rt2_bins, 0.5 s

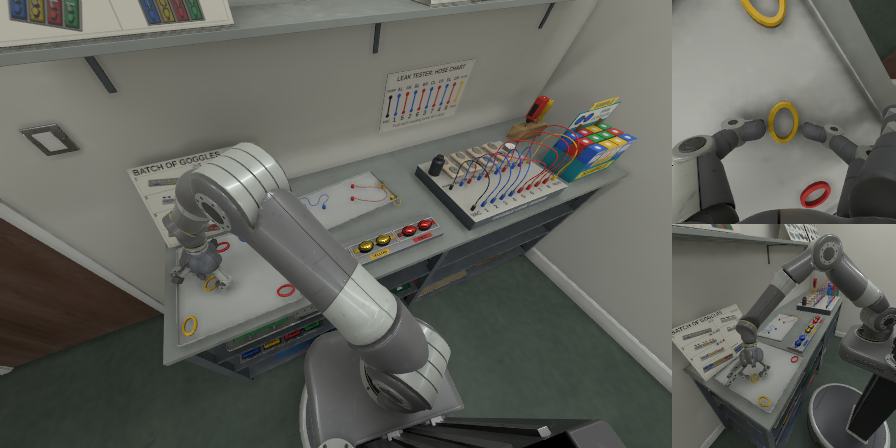R 459 464 836, -10 16 -98, 57 82 7, 44, tips 0 -35 158, 30 124 157, 0 32 160, -30 124 157. Base. Camera 13 139 1593, 61 -15 -78, -24 -97 0

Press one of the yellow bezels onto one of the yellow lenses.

0 128 128 125 128 128 128 184 128 130 128 128 128 128 128 126 128 128 128 128 128 128 128
